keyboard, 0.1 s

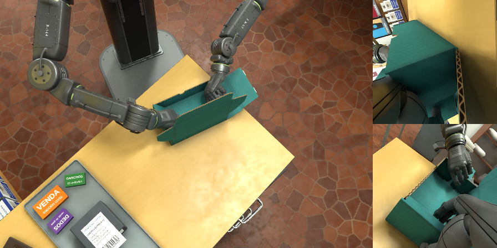R -56 1157 435, -3 100 -1, 91 4 42, 34, tips 13 17 104, 18 63 105, 3 65 105, -11 63 102, -23 63 92. L 130 1149 494, 45 46 -76, 86 0 51, 0, tips 14 -33 91, 16 -44 91, 6 -38 52, -9 -36 47, -18 -35 42. Base. Camera 1184, 1 94 35, 100 -1 0

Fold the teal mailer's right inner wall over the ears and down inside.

R> x18 thumb 0 2 -1 index 0 -2 -1 middle 0 -1 -1
